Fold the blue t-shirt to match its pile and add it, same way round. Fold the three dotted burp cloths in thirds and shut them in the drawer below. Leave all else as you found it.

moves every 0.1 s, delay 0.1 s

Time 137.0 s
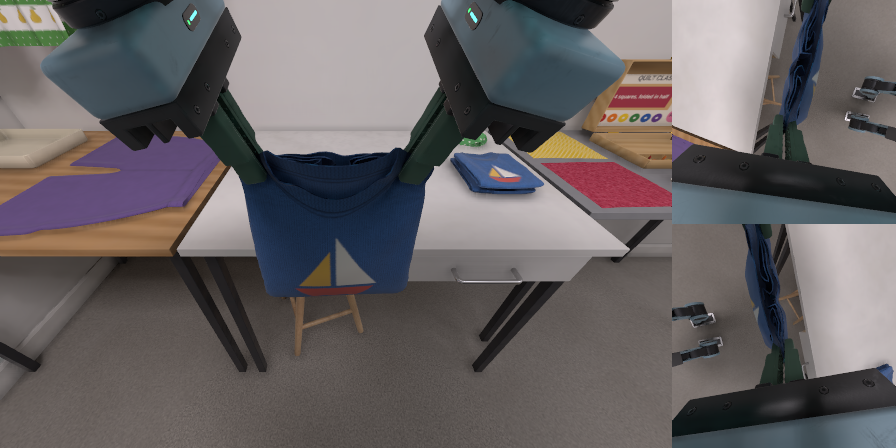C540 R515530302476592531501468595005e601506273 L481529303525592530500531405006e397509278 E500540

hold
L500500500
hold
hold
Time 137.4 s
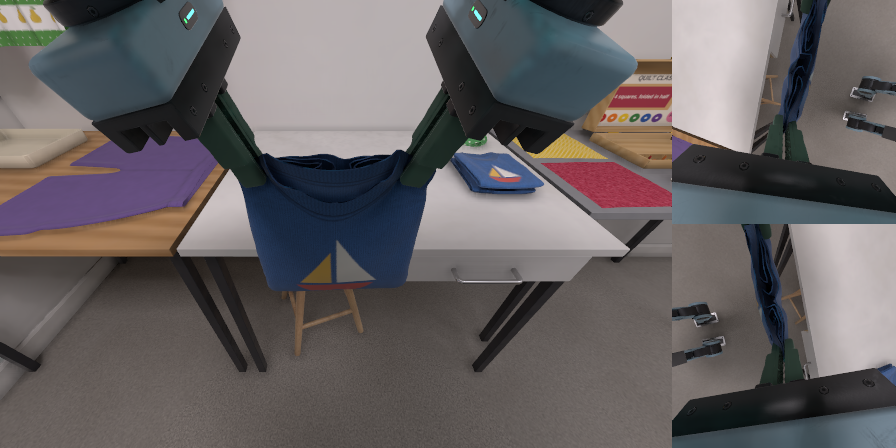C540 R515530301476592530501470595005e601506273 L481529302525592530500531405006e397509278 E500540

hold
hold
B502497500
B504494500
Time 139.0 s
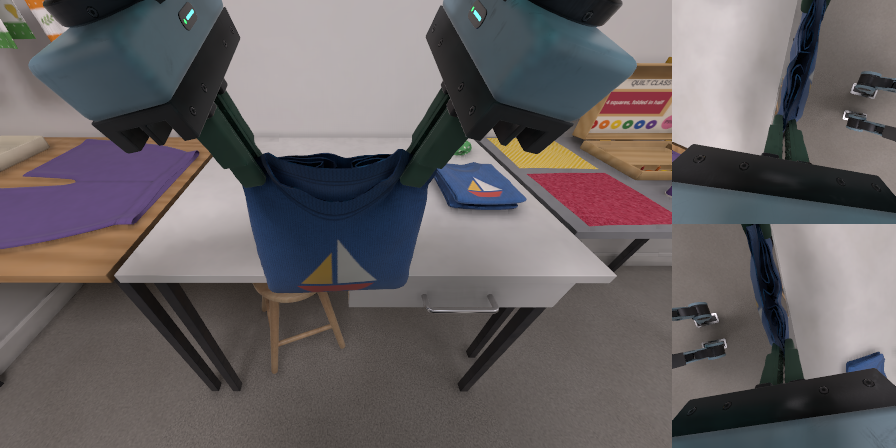C540 R515530301476592530501469595005e603506275 L481529302525592530500531405006e399509279 E500540

B528466500
B529464501
B530463501
B530462500
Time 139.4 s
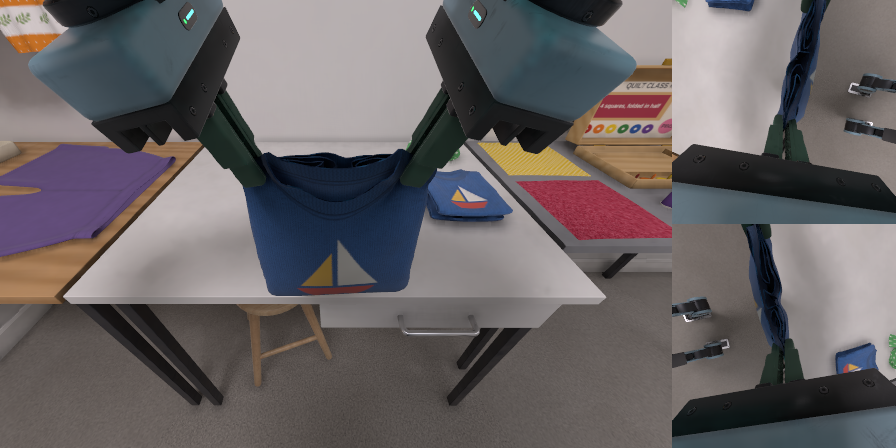C540 R515530301476592530501469595005e603506275 L481529302525592530500531405006e399509280 E500540

B531462500
B531461500
B531461500
B532461500
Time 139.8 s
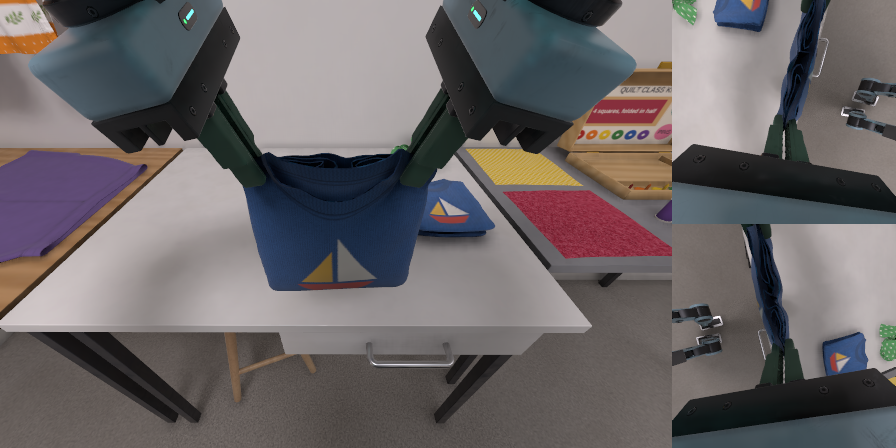C540 R515530301476592530501469595005e601506273 L481529302525592530500531405006e397509278 E500540

B532461500
B531462500
B530463500
B530463500
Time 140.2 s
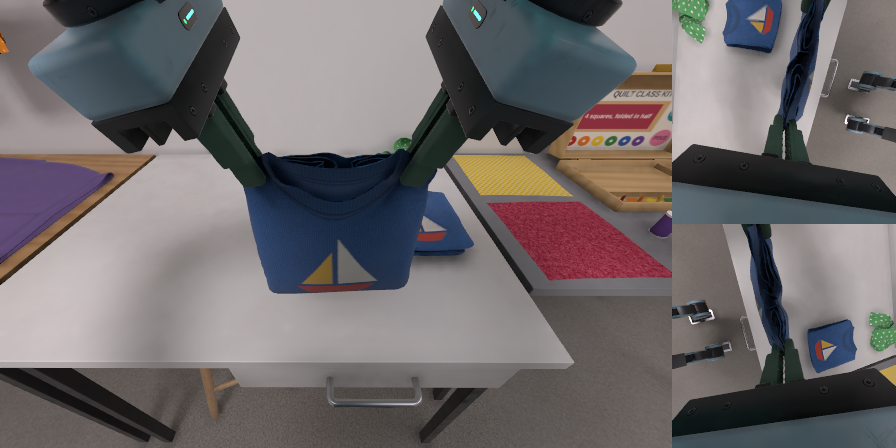C540 R515530301476592530501470595005e602506275 L481529302524592530500531405006e399509279 E500540

B529464500
B528465500
B527466500
B526468500
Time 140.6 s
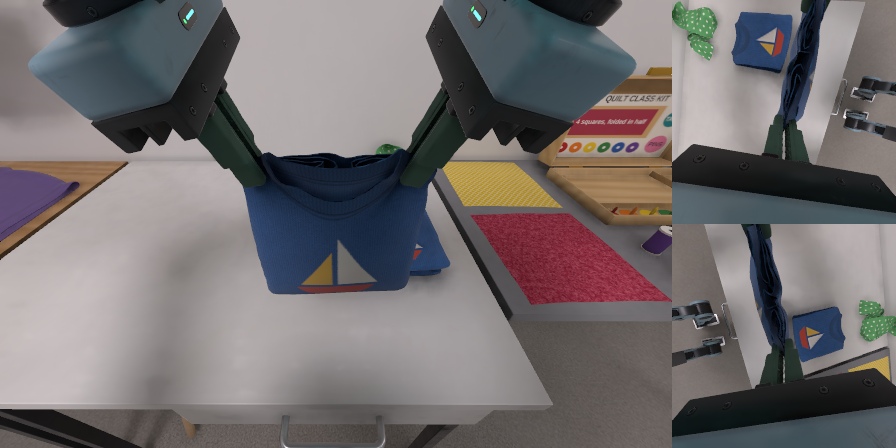C540 R515530301476592530501469595005e602506275 L481529302525592530500531405006e399509279 E500540

B525470500
B523471500
B521473501
R500500499 B520476501
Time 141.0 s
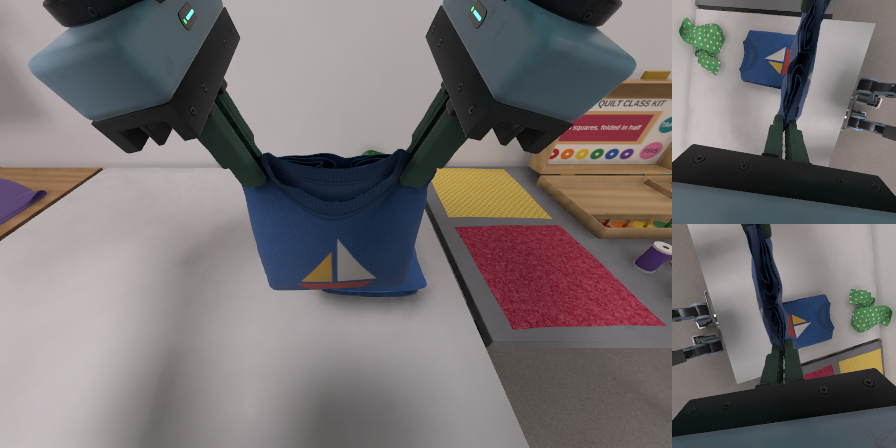C540 R515530301476592530501470595005e602506274 L481529302525592530500531405006e399509279 E500540

B518478500
B516480500
B514483500
B512486500
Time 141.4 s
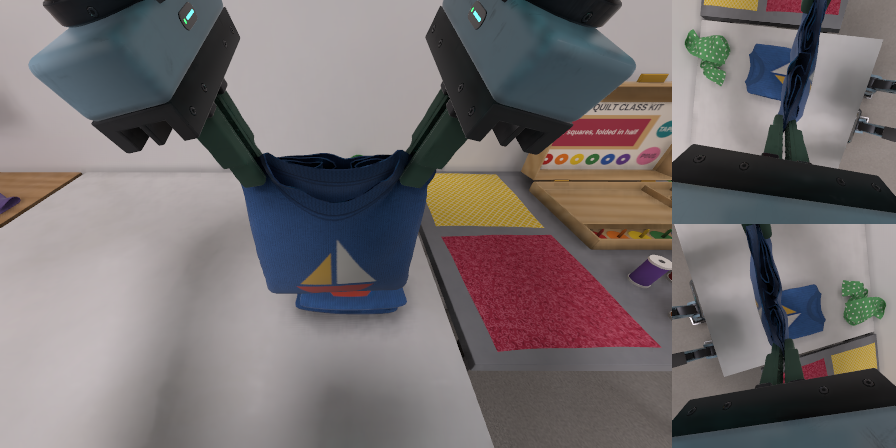C540 R515530301476592530501470595005e601506273 L481529302525592530500531405006e397509278 E500540

B509488500
B507491500
B505494500
B503496500
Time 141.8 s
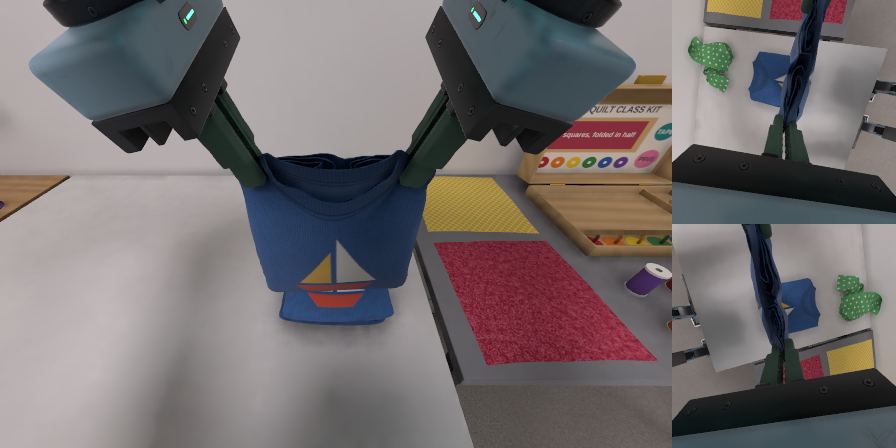C540 R515530301476592530501470595005e600506273 L481529302524592530500531405006e397509278 E500540

hold
hold
hold
hold
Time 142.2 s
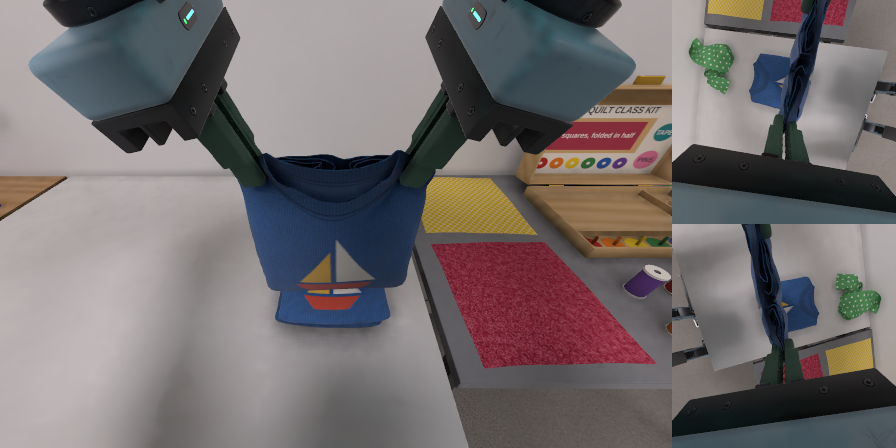C540 R515530301476592530501469595005e601506274 L481529302525592530500531405006e397509278 E500540

hold
hold
hold
hold
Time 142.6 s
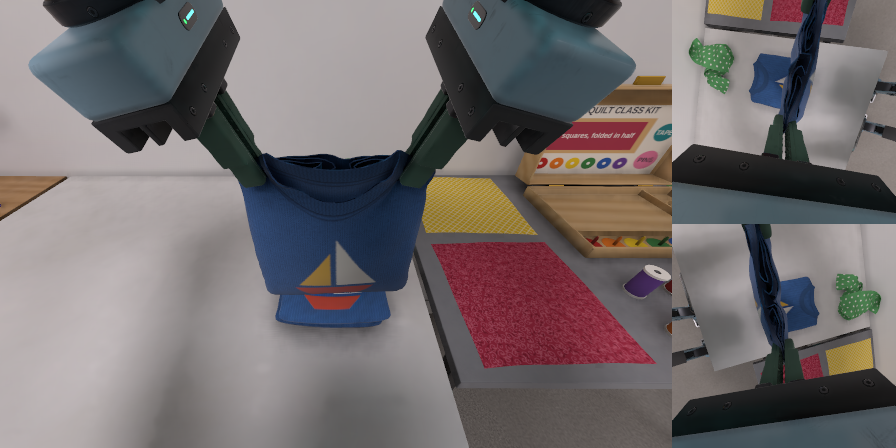C540 R515530301476592530501469595005e601506273 L481529302525592530500531405006e397509278 E500540

hold
hold
hold
hold
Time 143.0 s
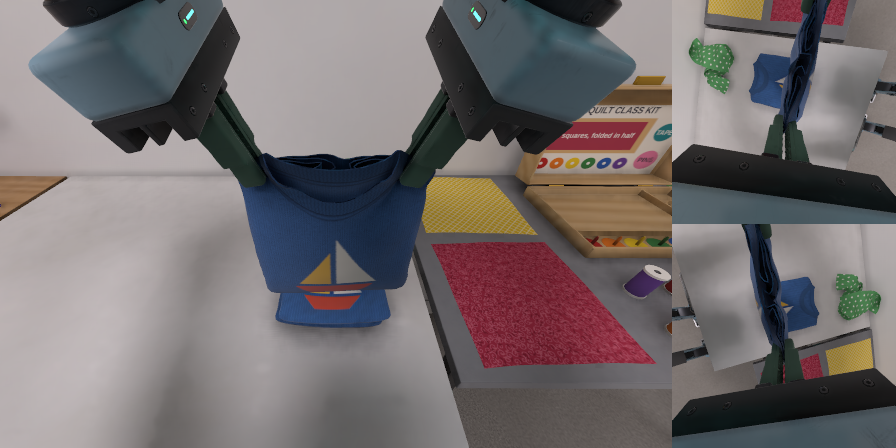C540 R515530301476592530501469595005e601506273 L481529302525592530500531405006e397509278 E500540

hold
R500502500 L500502500
R500505500499500500500 L500504500499500500500
R499508500 L499508500498500500500
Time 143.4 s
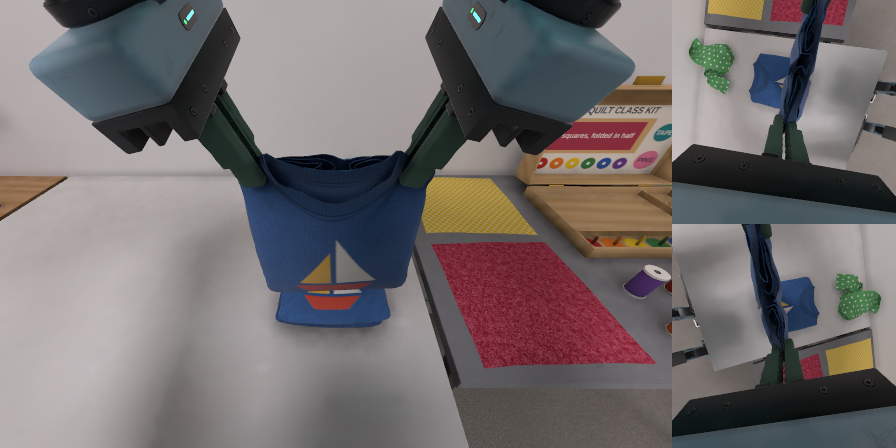C540 R515530301476592530501469595005e601506274 L481529302525592530500531405006e397509278 E500540

R499512500498500500500 L499512500498500500500
R499516500497500500500 L499516500498500500500
R499518501497500500500 L499518501497501500500
R499519503496500500500 L499520503496501500500
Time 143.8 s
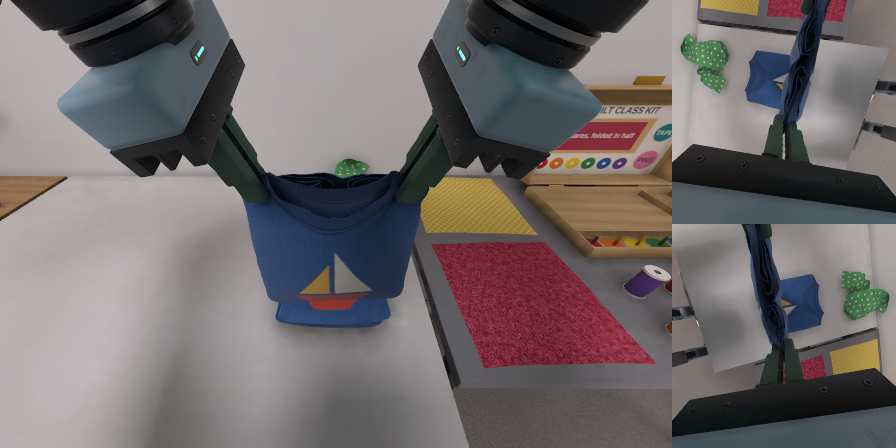C540 R515536301476593527501473596005e601510275 L481535302524593527499528404006e396513279 E500540

R500519505496500500500 L499519505495500500500
R500516508495500500500 L499516508494500500500
R500512512494500500500 L500512512494500500500
R500507516494500500500e494504505 L500507515494500500500
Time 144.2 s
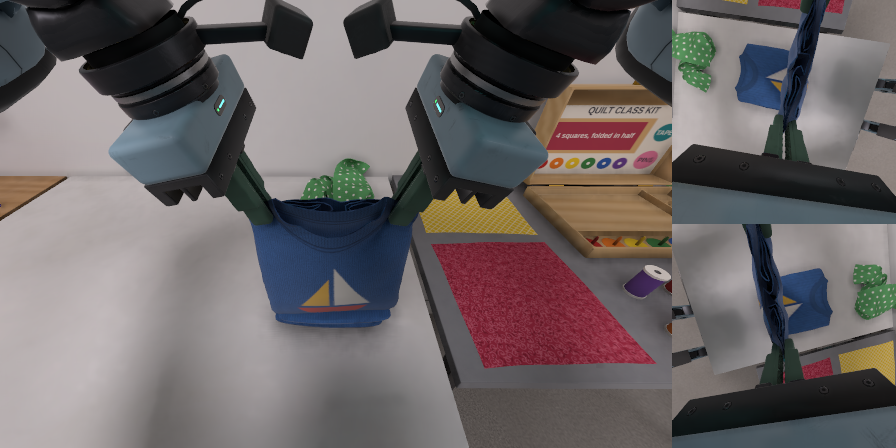C540 R515543303476595522501478598005e601514277 L481542304525595521499522402006e396517281 E500540

R500504518494500500500 L500504518494500500500
R500502519495500500500 L500502519495500500500e508502505
R500503520495500500500 L500503520495500500500e509501505
R500504520494500500500 L500503520494500500500e508503505
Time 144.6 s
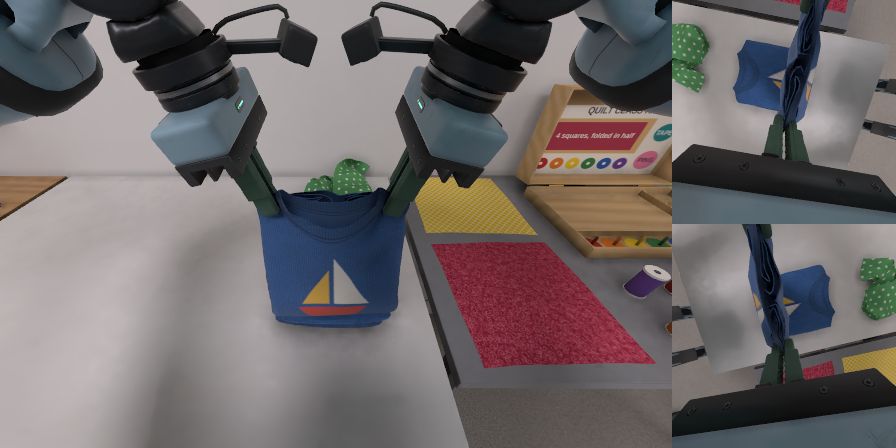C540 R515546312476596512501488599005e597516280 L481545313524596511499512401006e400520284 E500540

R500505519494500500500 L500505519494500500500
R501506518494500500500 L500506518495500500500
R500507517494500500500 L500508517494500500500
R500509517495500500500 L500509517494499500500
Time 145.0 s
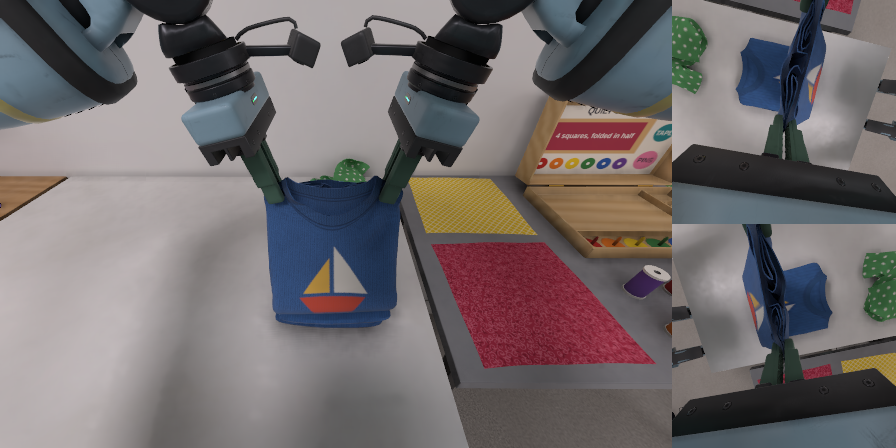C540 R515548320476597503501497600005e593519284 L481547321524597503498503400006e404522287 E500540

R500510517495500500500 L500510517494499500500
R500510517494500500500 L500510516495500500500
R500510516494500500500 L500511515494500500500
R500512515494501500500 L500511515494500500500
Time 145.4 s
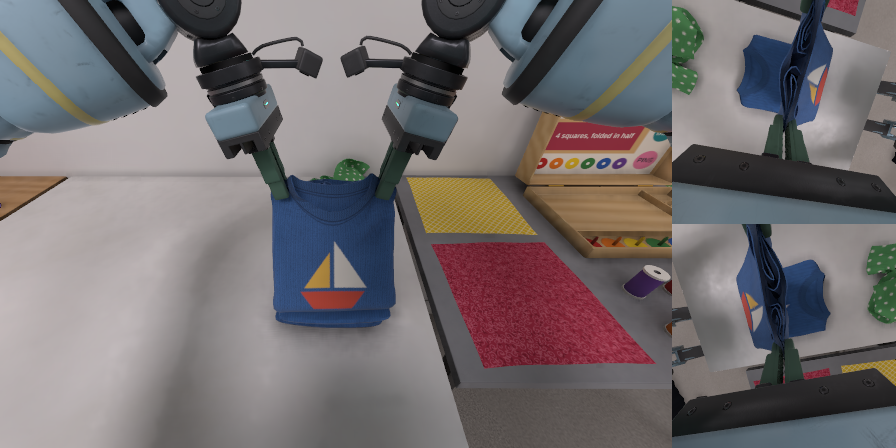C540 R515553328476597494501506600005e587523287 L481552329524597494499494400006e410525289 E500540

R500513514494501500500 L500512515494500500500
R500514514494500500500 L500514514494500500500
R500514514494500500500 L500514513495500500500
R500514512495500500500 L500514513495500500500
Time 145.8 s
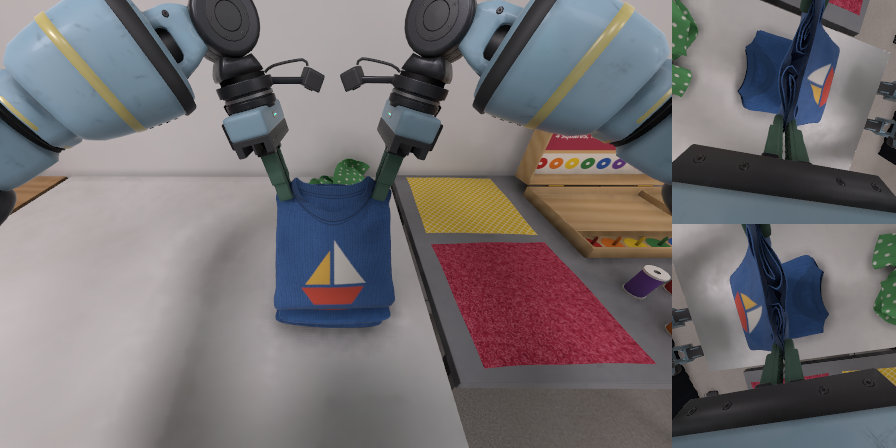C540 R515559334475596485501516599005e581526290 L481557335524596485499484401006e416529292 E500540

R500515511495500500500e486505505 L500515512494500500500
R500516511494500500500e485505503 L500516511494500501500
R500516511494500500500 L500516510495500501500
R501517510495500499500 L500517509495500500500
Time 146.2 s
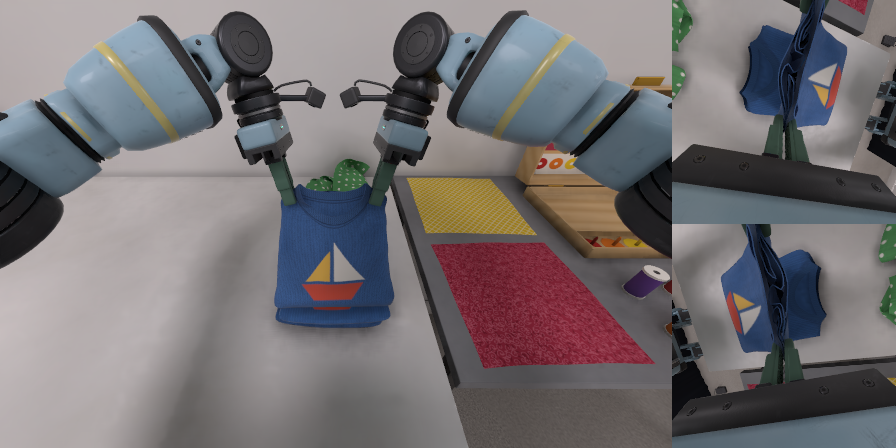C540 R515565339475594477501524597005e574529292 L481564340524594476499476403006e424532294 E500540

R500517509495500499500 L500517509495500500500
R500518508495500500500 L500518509495500500500
R500518508495500500500 L500518508495500500500
R500518507495500500500 L500517507495500500500
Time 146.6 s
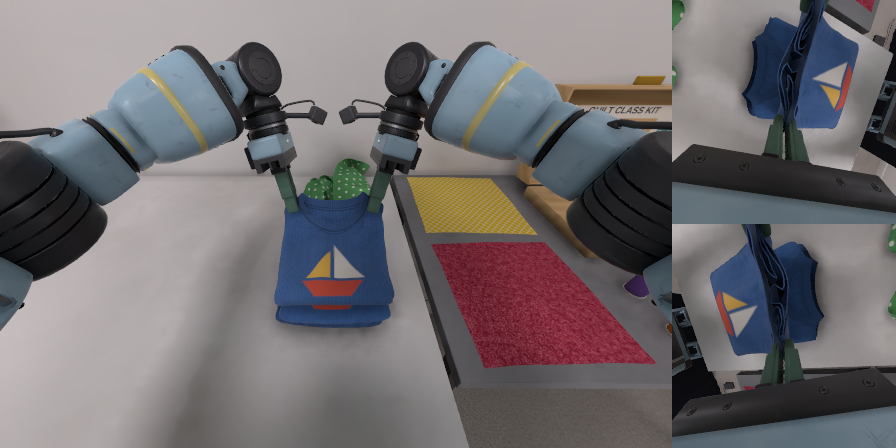C540 R515573343475592470501532595005e565534293 L481572344524592469499468405006e432536295 E500540

R500517506496500500500 L500517506495500500500
R500516505497500500500 L500515505496500500500
R500512504497500500500 L500512504498500501500
R500508502 L499508502499500501500
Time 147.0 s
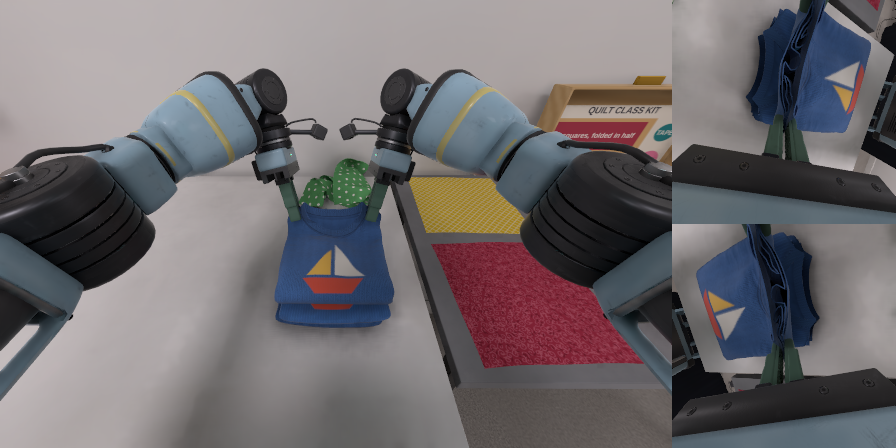C540 R515579345475590465501537593005e558537293 L481578346524590463498462407006e440538295 E500540

R500505501499500499500 L499504501499500500500
L501502500
R500501500
hold
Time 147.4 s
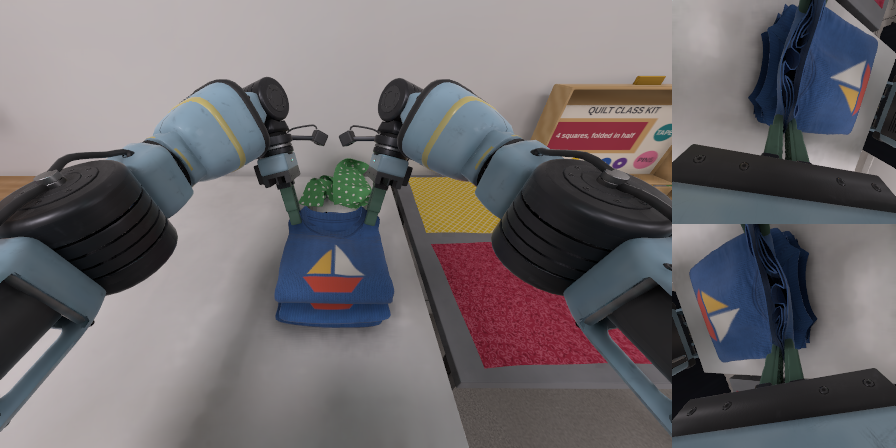C540 R515582346475589463501539592005e551538293 L481581347524589462498461408006e445538295 E500540

hold
hold
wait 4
R500500500500500500524 L500500500499500500523
hold
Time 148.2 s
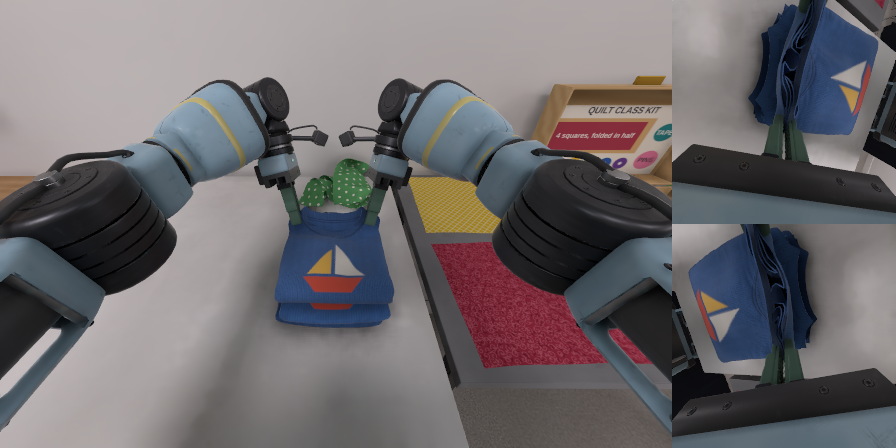C540 R515582346476590463501539592005e552538293 L481581347524589462499461408006e445538295 E500540

L500500499500500500500
hold
L499500500
hold
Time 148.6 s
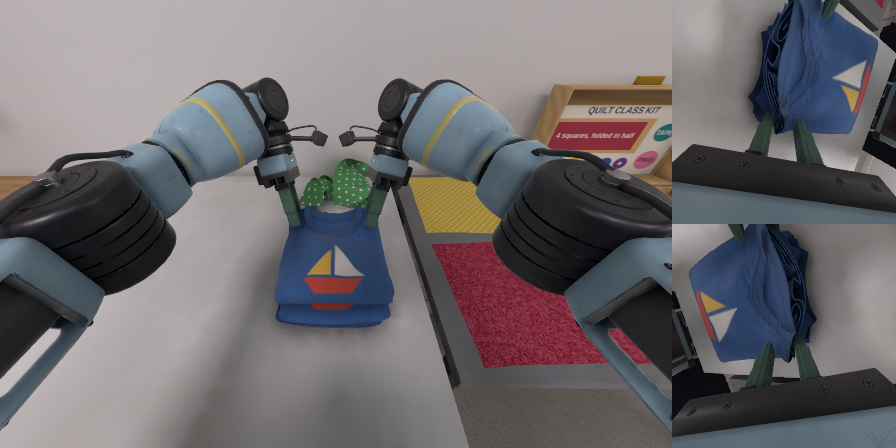C540 R515582346476590463501539592029e552538293 L481581347524589462499461408029e445539295 E500540

hold
hold
hold
L500500501
R500501502501500500500 L500501502502500500500
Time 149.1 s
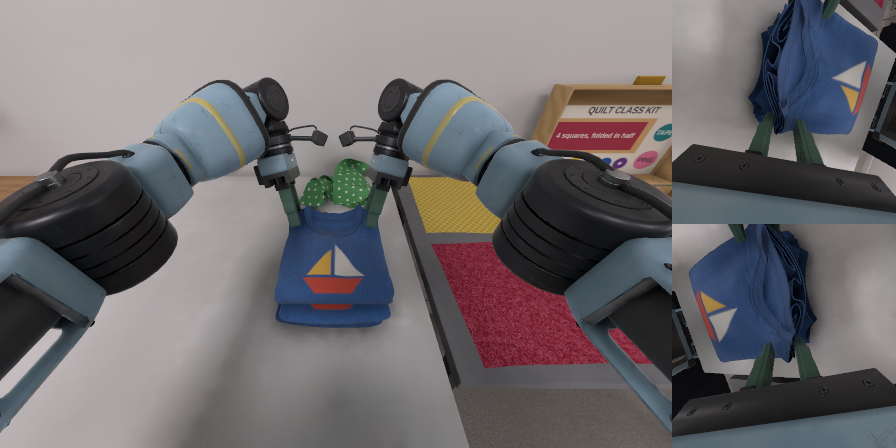C540 R515582346476590463501539592029e552538293 L481581347524589462499461408029e446538295 E500540

R500502504503500500500 L501501503504500500500
R500502505505500500500 L499502505505499500500
R500500508507500501500 L500501508506499500500
R501499512509500501500 L500500511508500500500
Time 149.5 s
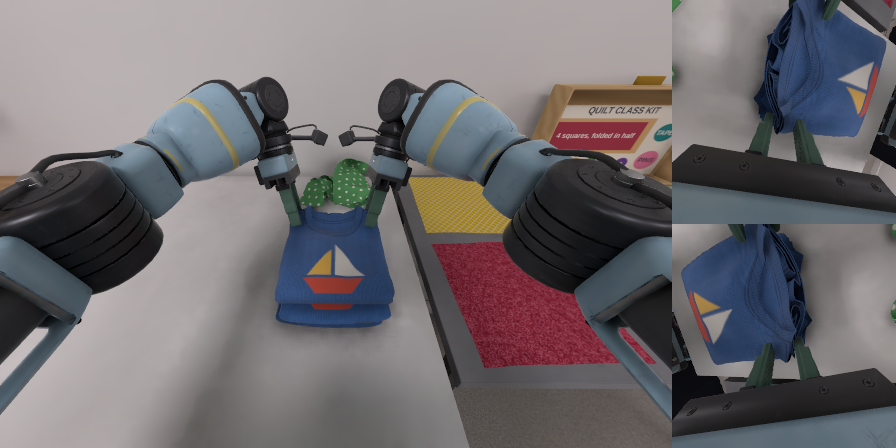C540 R515583348475591468501533594029e555538293 L481581349524591468499467406029e441539295 E500540

R500495511510500500500 L500496511510500500500e484493500
R500491507510500500500 L500492507510500500500
R500484504510500500500 L500484503510500500500
R500477501510500500500e524484497 L500477502510500500500
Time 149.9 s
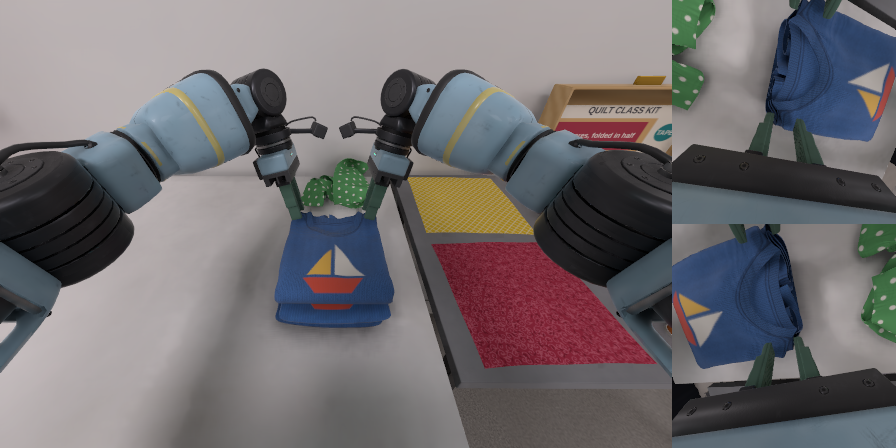C540 R515578352475596484501517599029e565535293 L482577353524596483499483402029e431535295 E500540

R502474498509500500500e524483496 L498475499509500500500
R505477496507500500500e521484496 L496476496507500500500
R508479493506500500500e525487494 L492478493506500500500
R511479489506500500500 L489480489507500500500
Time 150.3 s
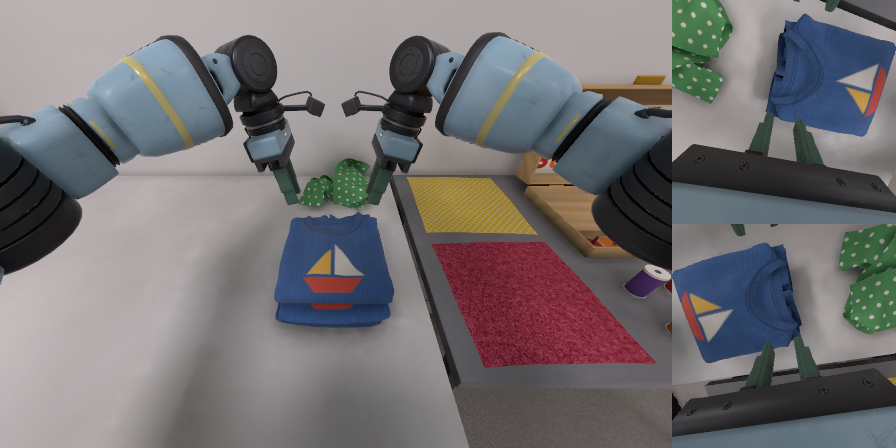C540 R517568351476597496501505600029e575528291 L480567352524597495499495400029e422530293 E500540

R512483487506500500500 L488484487506500500500
R511485488505500500500 L488485488504500500500
R509491491 L491491491502500500500
R506495495501500501500 L494495495501500500500
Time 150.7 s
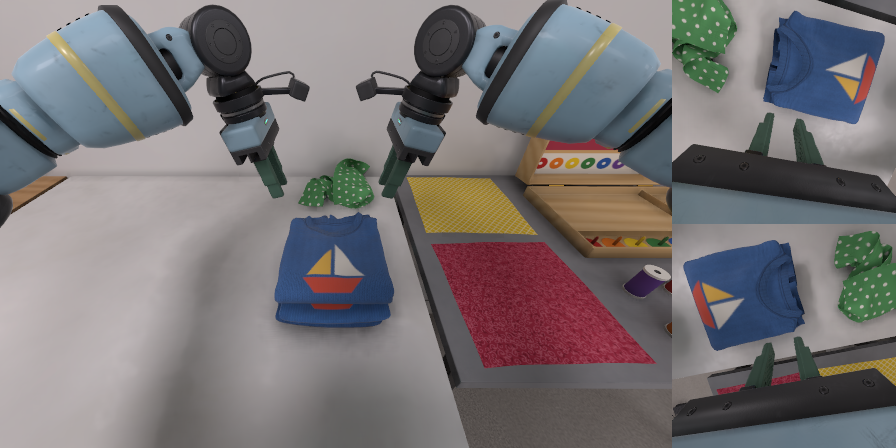C540 R522562346476597503501497600029e586525288 L475561347524597502500502400029e411528290 E500540

R503498498 L497497498
R502499499500500500500
hold
hold
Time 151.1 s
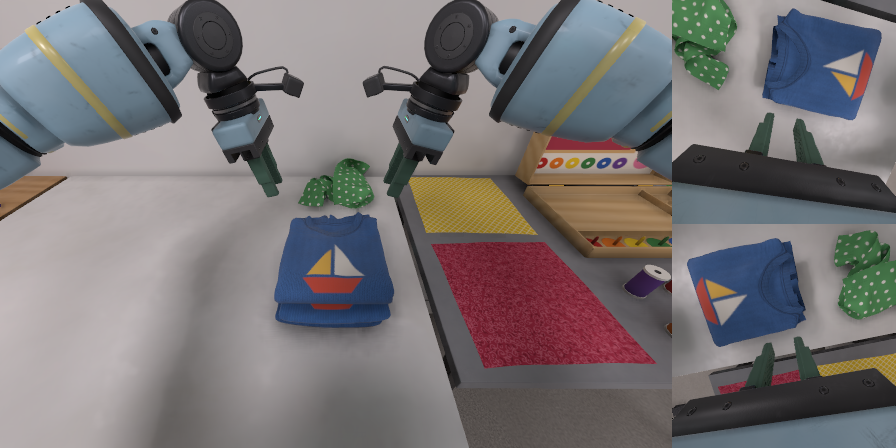C540 R523561345475597503501497600029e588525287 L474560346524597502500503400029e410527290 E500540

R502501496500501499526 L498501495500499500527
R505501490500503498500 L494502489500497501500
R510500480499506497500 L487502479499494503500e478496490
R515500470498509496500 L482503470498491504500
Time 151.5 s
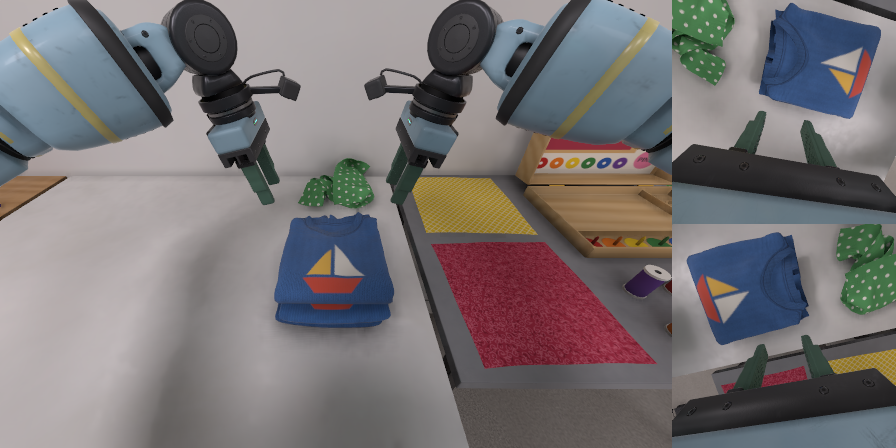C540 R525561340478598504506497600055e592524285 L471560341522598503504502400056e404527288 E500540

R520500462497512495500e529493485 L477503462498489505500
R523501457497513494500e532492481 L474504456497487506500
R523501454497514494500e530494481 L472504454497486506500
R524501454497514494500e528494480 L472505453497487506500
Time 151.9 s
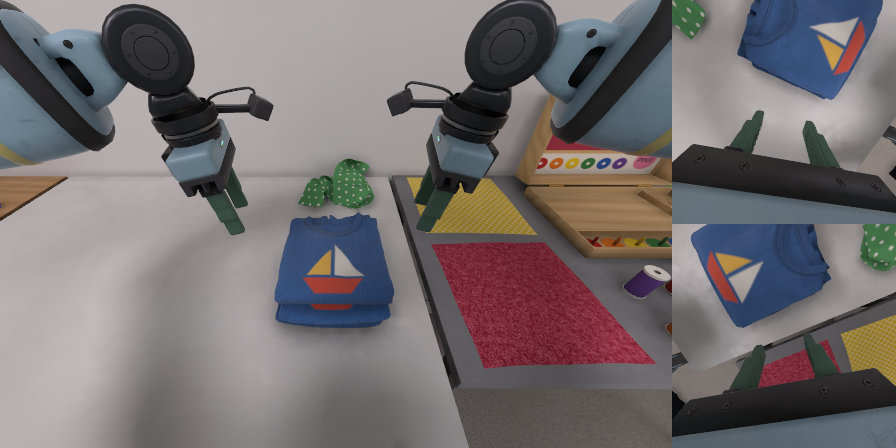C540 R534562322487599504525499597055e605522278 L460562323513599504523501403056e389526280 E500540

R524500454497514494500e525494480 L472504453497487506500
R523501454496513494500e523495480 L473504454497487506500
R521501459496512494500e519495482 L475504459497488505500
R517500466497510495500 L479503466497490505500
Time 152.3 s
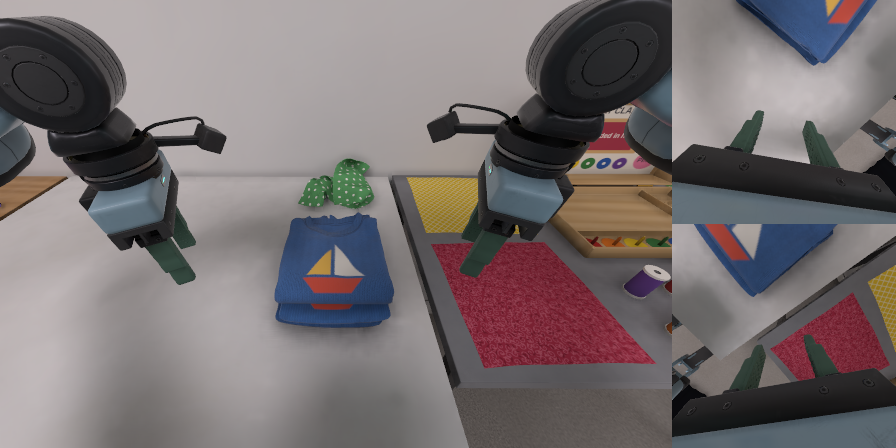C540 R544562303496600502544500590055e616519269 L448564304504600503542501409056e377526269 E500540

R512500476498507496500 L486502476497493504500
R508500486499505498500 L492501486498495502500
R504500494 L496500494
hold
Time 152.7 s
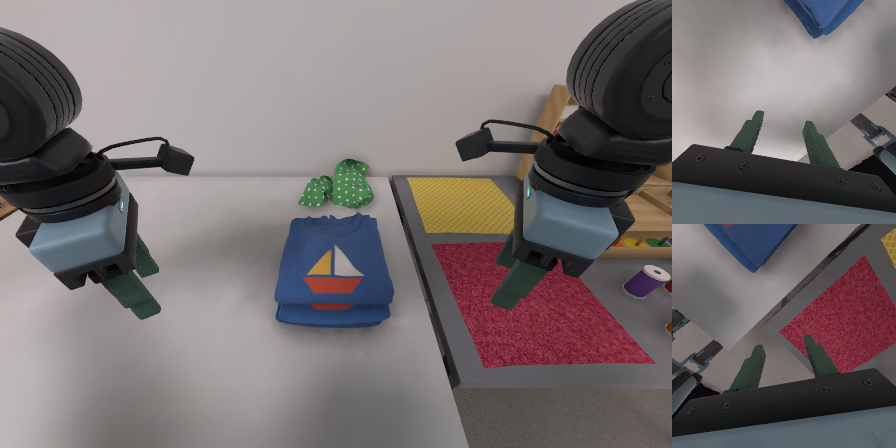C540 R548562295500600501551499586055e619519265 L443565296501600501549500413056e373526266 E500540

hold
hold
hold
B500499497
B501497494
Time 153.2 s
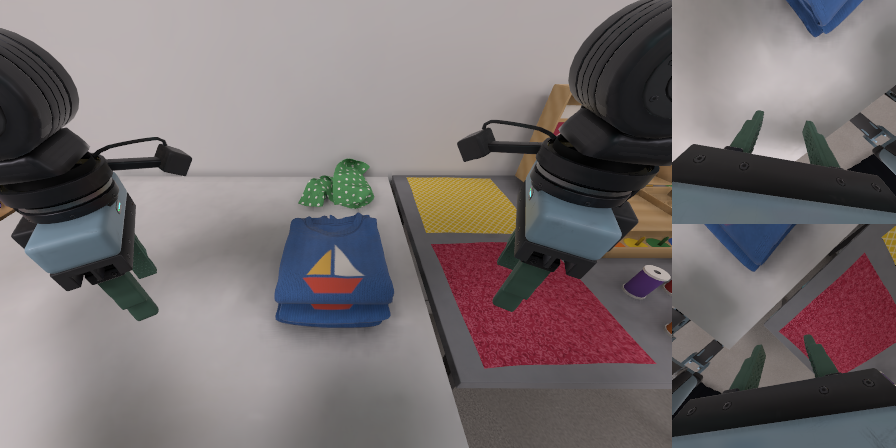C540 R548562295500600501551500586055e619519265 L443565296501600500549500413056e374526266 E500540

B501494491
B502493489
B502492487
B502491485
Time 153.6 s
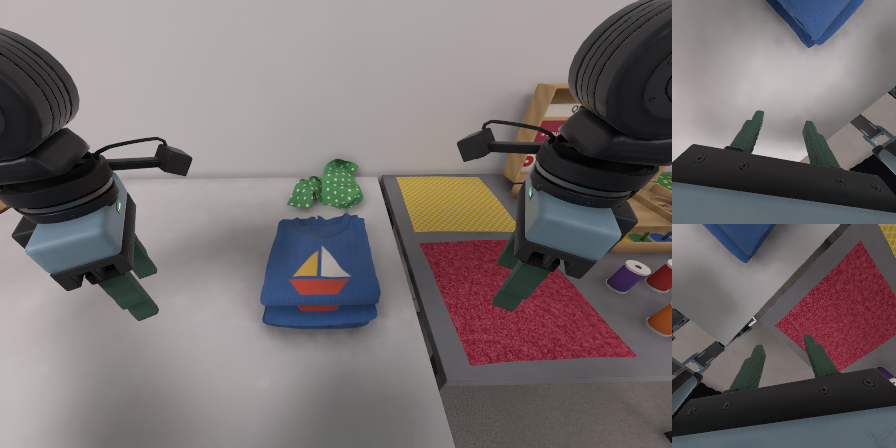C540 R548562295500600501551500586055e619519265 L443565296501600500549500413056e373526266 E500540

B502491484
B502491484
B502490485
B502491486
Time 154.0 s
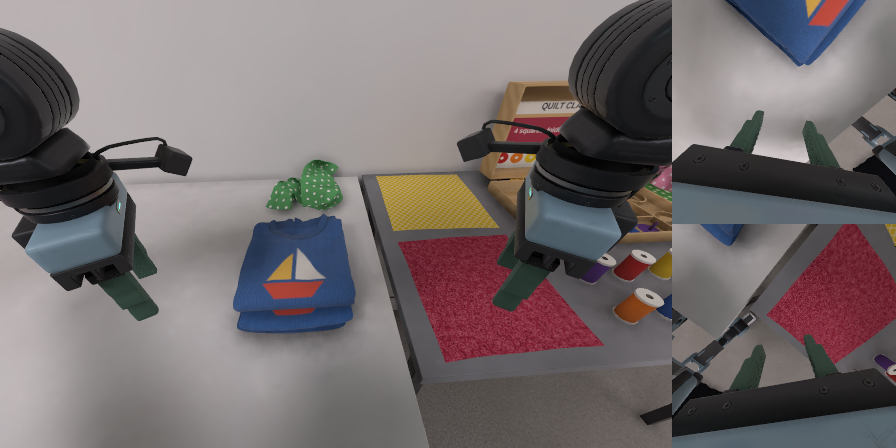C540 R548562295500600501551500586055e619519265 L443565296501600500549500413056e374526266 E500540

B502492487
B501493488
B501494490
B501496493
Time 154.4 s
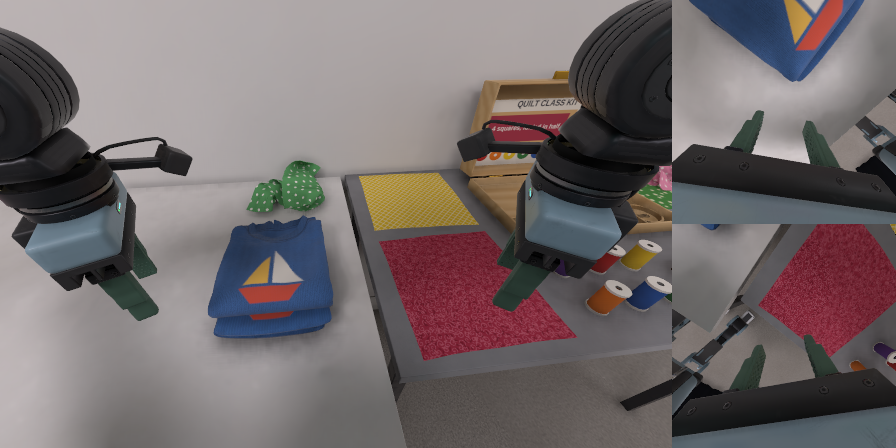C540 R548562295500600501551500586055e619519265 L443565296500600500549500413056e373526266 E500540

hold
hold
hold
hold
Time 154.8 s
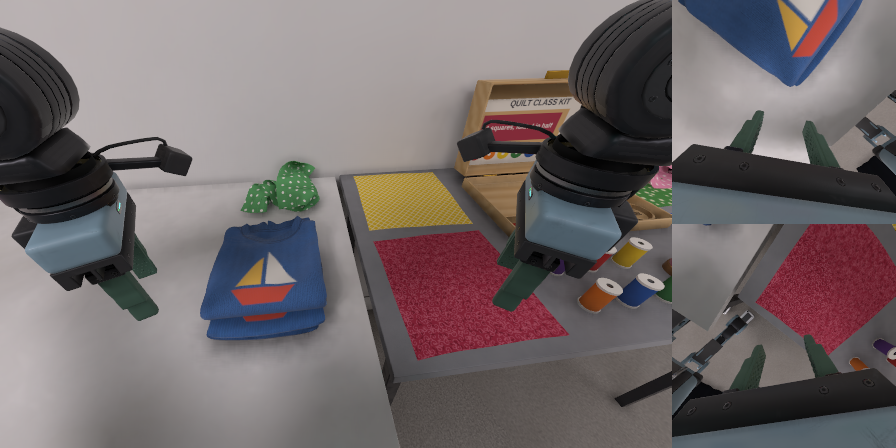C540 R548562295500600501551500586055e619519265 L443565296501600500549500413056e374526266 E500540

hold
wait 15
E499500
E487496
E464489
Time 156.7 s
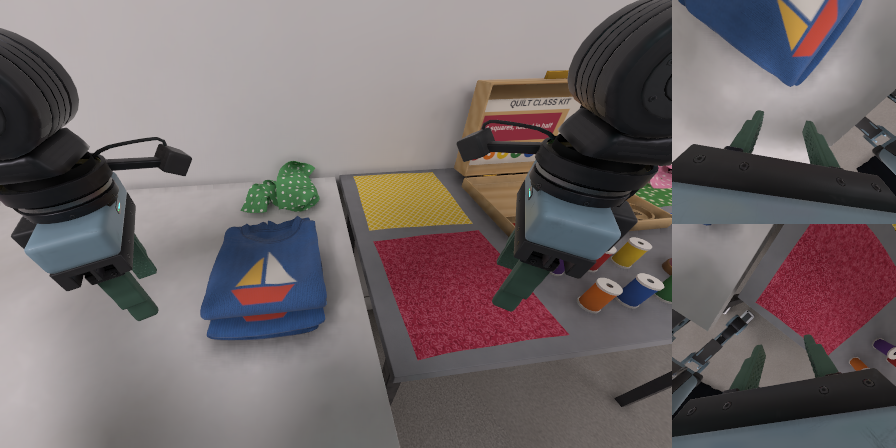C540 R547562296500600501550500587055e618519267 L442565296501600500550500413056e373526264 E499540

E433479
E401469
E375461
E356455
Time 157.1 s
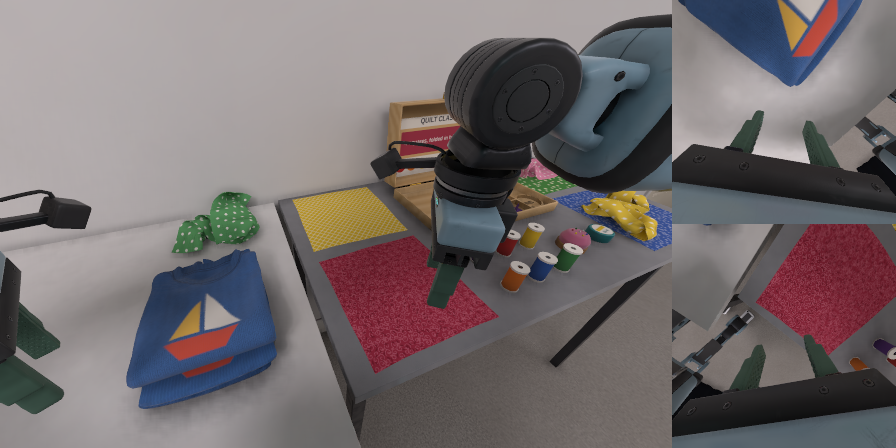C535 R525564306500600501522500597055e602521300 L425567275500600500573500432056e368528225 E482534

E347452
E347452
E358456
E378462
